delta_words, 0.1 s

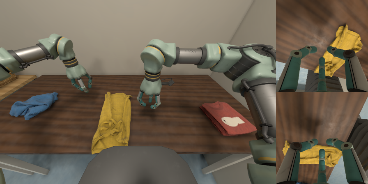R 56 343 315, 0 100 0, -35 -1 -94, 28, tips 0 -22 147, 19 11 147, -20 11 147. L -314 343 437, 9 100 0, 50 -5 87, 32, tips 0 25 147, 21 -12 147, -21 -12 147. Base. Head 0 40. Camera 1293, 0 65 76, 100 0 0

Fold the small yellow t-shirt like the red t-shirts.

R close 1i500500500m500501500 L right 6 tipaway 0 close 1t500500500i500500500m499500500 B500505500
